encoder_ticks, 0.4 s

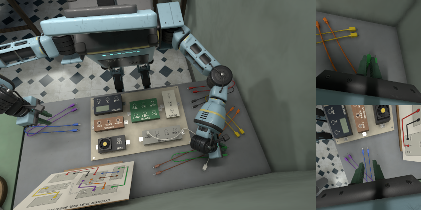R joints 139 78 -94 119 -71 95 -47, 400 -358 224, 0 18 -98, 100 0 1, 25. L joints 109 37 -97 69 48 -99 -60, 626 440 57, 7 71 -70, 100 -9 0, 11. Torso joints 396. Base. Camera 719 82 932, -40 7 -91, 16 99 0
3626,2940,973,3403,1241,3128,1509,25,3285,2466,941,2833,2590,926,1364,11,396,0,0,2048

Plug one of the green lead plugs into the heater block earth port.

3626,2940,973,3403,1241,3129,1509,25,3289,2467,943,2834,2591,920,1361,0,396,0,0,2048
